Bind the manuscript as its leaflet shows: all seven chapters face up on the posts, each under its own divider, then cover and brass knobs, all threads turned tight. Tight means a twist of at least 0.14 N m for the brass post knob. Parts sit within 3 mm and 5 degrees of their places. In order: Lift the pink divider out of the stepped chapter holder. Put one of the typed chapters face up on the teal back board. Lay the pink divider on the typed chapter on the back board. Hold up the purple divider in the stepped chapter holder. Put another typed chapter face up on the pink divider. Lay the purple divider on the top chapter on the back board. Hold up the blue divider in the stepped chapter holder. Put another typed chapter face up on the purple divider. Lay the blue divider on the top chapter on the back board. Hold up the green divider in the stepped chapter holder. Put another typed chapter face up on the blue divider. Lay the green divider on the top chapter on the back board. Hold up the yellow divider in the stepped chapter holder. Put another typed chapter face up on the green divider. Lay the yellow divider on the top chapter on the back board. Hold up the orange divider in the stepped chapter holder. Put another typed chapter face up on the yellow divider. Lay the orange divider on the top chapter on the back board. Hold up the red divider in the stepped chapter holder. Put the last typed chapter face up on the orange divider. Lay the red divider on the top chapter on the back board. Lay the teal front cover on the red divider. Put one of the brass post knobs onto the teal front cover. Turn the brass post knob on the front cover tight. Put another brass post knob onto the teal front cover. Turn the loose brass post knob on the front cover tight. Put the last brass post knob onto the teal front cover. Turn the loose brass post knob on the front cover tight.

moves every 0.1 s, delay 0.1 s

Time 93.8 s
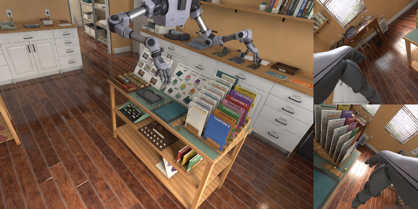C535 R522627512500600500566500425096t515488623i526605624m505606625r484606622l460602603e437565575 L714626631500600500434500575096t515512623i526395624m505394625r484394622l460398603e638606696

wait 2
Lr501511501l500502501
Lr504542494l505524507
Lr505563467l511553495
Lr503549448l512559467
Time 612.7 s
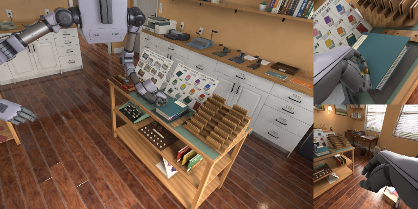C535 R370638409533585541590485460014t515532625i522562625m505561626r489540566l473537560e314588475 L527703543500600501406500466007t517468607i522438609m505455562r488458556l472460551e452636595

L500501500499508500500
L500501500500508500500
L500501500500512500500
L500501500500518500500
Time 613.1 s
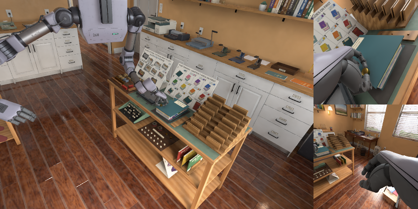C535 R370638410533585541590485459014t515532625i522562625m505561626r489540566l473537560e314588475 L527703543500600500403500475007t517468607i522438609m505455562r488458556l472460551e452635598

L500501501499522501500
L501501500499524501500
L501501500499525500500
L499500500500491500500
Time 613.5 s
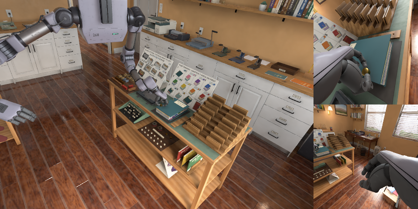C535 R369638410533585541590485460014t515532625i522562625m505561626r489540566l473537560e314588475 L527703543500600500400500508008t519469608i522438609m505455562r488458556l472460551e452633605

Lt499480490r500499500
hold
L500500501500501500500
hold
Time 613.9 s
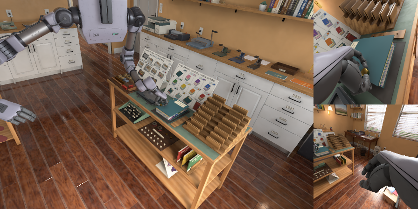C535 R369638410533585541590485460014t515532625i522562625m505561626r489540566l473537560e314588475 L527703543500600500400500495007t516468608i522438609m505455562r488457556l472460551e452634603

L500500500500503500500
L500500500500506500500
L500500500499509500500
L500500500499510500500
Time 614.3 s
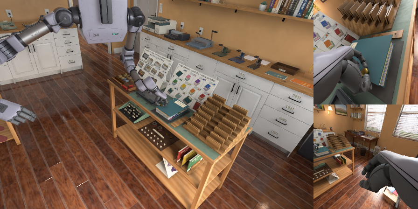C535 R369638409533585541590485460014t515532625i522562625m505561626r489540566l473537560e314588475 L527703544500600501400500501007t516468608i522438610m505455562r488457556l472460551e451633604

L500500500500509500500
L500500500500498500500
hold
hold
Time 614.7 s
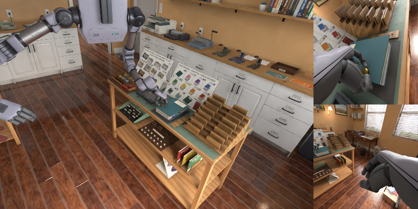C535 R369638409533585541590485459014t515532625i522562625m505561626r489540566l473537560e314588475 L527703543501600500400501504007t517469608i522438610m505455562r488457556l472460551e452633606

L500500500
hold
L500500500500502500500
L500500500500505501500
L500500500500508501500
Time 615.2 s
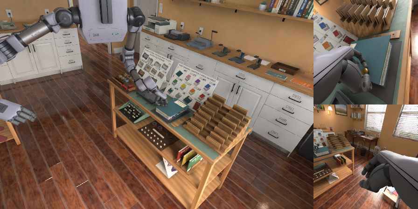C535 R369638409533585541590485459014t515532625i522562625m505561626r489540566l473537560e314588475 L527703543501600500400501504007t517468608i522438610m505455562r488457556l472460551e452633606

L500500500500510501500
L500500500500510500500
L500500500500508500500
L500500500500505500500
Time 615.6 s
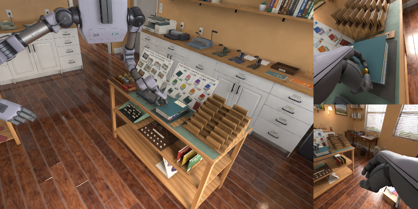C535 R369638410533585541590485460014t515532625i522562625m505561626r489540566l473537560e314588475 L527703544500600500401500516007t518469608i522438610m505455562r488457556l472460551e453632608

L500500501500504500500t500479489i498520487
L501500502500503500500
L501500502500503500500
L501500502500503500500
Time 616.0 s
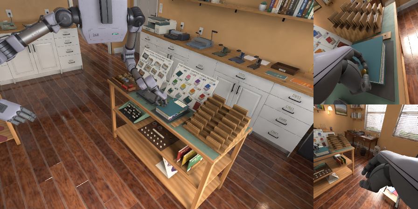C535 R369638409533585541590485459014t515532625i522562625m505561626r489540566l473537560e314588475 L527703543500600500402500522005t515468608i522441609m505455562r488457556l472460551e453632609

hold
Lt503478488
hold
hold
L501500501500500500500
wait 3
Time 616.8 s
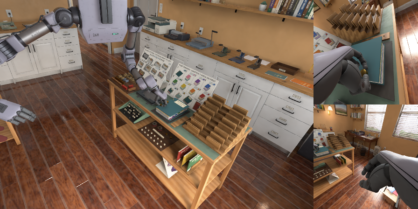C535 R369638409533585541590485460014t515532625i522562625m505561626r489540566l473537560e314588475 L526703543500600499403500524005t514468608i522441609m505455562r488457556l472460551e453632610

L501500500
hold
L501500501
hold
Lt504481490i499516490
L501500502t502492496i500507496
L502500503501502500500t500501500i500500501
L503501505i500499500
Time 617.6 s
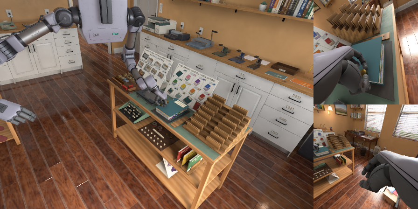C535 R369638409533585541590485459014t515532625i522562625m505561626r489540566l473537560e314588475 L526703543500600499403500524005t514468608i522441609m505455562r488457556l472460551e453632610

L504501507t500501500
L503501506t499500500i500498500
L502502504t501496499i500502499m500501508r500503508l501502506
Lt502487495i499510495m500501510
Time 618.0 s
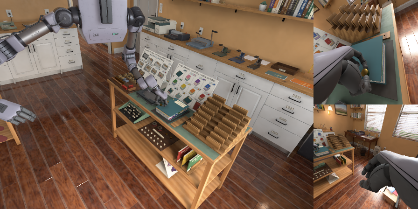C535 R369638409533585541590485459014t515532625i522562625m505561626r489540566l473537560e314588475 L527703544500600500403500526009t514471609i522439610m505455562r488457556l472460551e454632611

L501501502500499501500t504479490i499518489m500501505r500501504l500501503
Lt504475487i498521486m500500498r500499498l500499498
Lt504476488m500500497
Lm500500497r500500497l500500498
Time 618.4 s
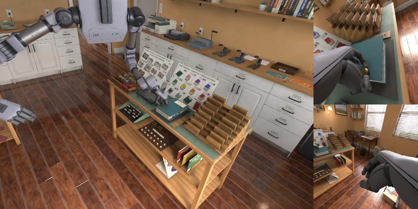C535 R369638409533585541590485460014t515532625i522562625m505561626r489540566l473537560e314588475 L527703544500600500403500525007t515470608i522439609m505456569r489459562l473462555e454632611

Lm500500497r500499497l500499498
Ll500499498
L501501501500508500500m500500497r500499498l500499498
L501501501500517500500
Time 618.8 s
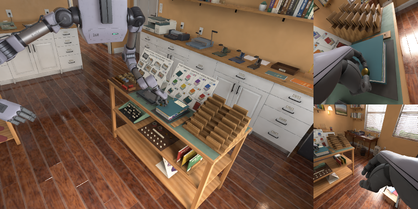C535 R369638409533585541590485460014t515532625i522562625m505561626r489540566l473537560e314588475 L527703544500600500403500525007t515470608i522439610m505456565r488458558l472461553e454632611

L501501501500523500500
L501501500500524500500m500499499r500499499l500499499
L500501500500525500500
L501500500500524500500
